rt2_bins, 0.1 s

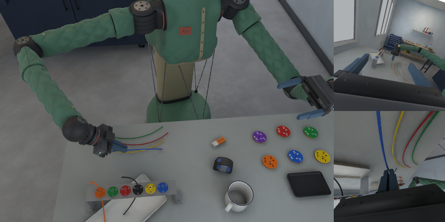R 680 -464 74, 13 67 -73, -98 19 0, 3. L 820 65 355, -3 -100 -7, -100 3 8, 110. Camera 1207 -436 942, -60 17 -78, 27 96 0

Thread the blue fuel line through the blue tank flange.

0 128 130 129 128 128 138 241 128 128 128 128 128 128 0
